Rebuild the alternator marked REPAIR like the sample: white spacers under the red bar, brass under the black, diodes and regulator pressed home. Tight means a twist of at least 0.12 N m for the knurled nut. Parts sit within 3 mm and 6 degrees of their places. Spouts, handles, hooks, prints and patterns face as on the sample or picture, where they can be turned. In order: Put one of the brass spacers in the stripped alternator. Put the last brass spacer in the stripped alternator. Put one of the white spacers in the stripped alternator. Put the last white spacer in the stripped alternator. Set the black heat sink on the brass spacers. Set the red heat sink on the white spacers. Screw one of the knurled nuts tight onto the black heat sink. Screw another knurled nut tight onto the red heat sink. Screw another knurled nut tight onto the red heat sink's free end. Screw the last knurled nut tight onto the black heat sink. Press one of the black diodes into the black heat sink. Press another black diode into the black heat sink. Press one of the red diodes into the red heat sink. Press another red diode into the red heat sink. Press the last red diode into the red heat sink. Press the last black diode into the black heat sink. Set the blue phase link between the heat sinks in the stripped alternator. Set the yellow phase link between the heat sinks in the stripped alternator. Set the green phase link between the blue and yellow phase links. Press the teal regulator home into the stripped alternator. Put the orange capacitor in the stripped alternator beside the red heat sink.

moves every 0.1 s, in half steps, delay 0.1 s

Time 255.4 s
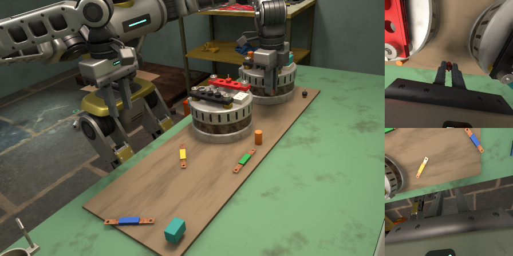C531 R453578405500600500440500420029e382535402 L543596461501600500565500576015e541537532

L430430484499494502500
L432438485500494500500e480458481
L435462485502494501500
L443490487500496500500
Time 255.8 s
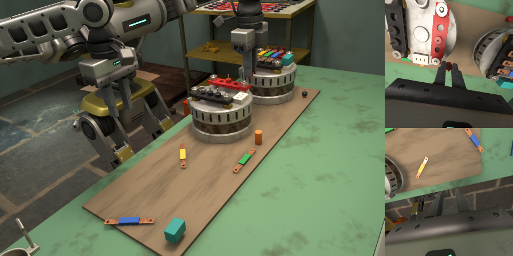C531 R453578405500600500440500420029e382535402 L528582457500600500561500579015e537529528

L465514492500498500500
L483524496
L494520498
hold
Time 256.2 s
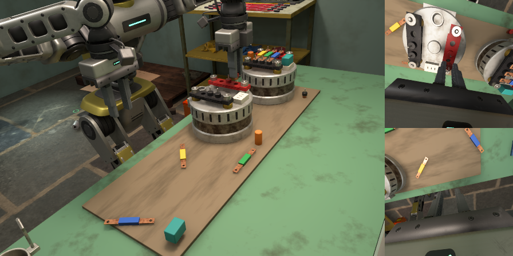C531 R453578405500600500440500420029e382535402 L521585456500600500560500580015e536530526

hold
hold
L502508501500498500500
L502516501
L502518501
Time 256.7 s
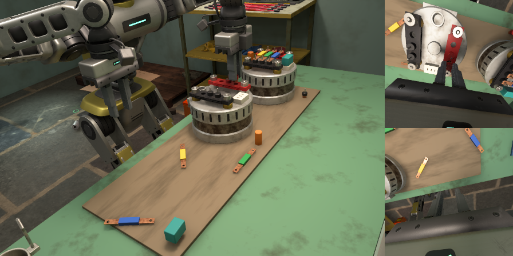C531 R453578405500600500440500420029e382535402 L521586456500600500559500580015e536531526

L500518500
L500518503
L500518503
L500520503
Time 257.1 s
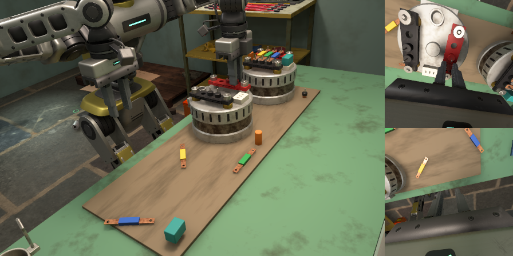C531 R453578405500600500440500420029e382535402 L521589456500600499559500580015e537532526

L500528503504500501500
L500534503
L500540503
hold
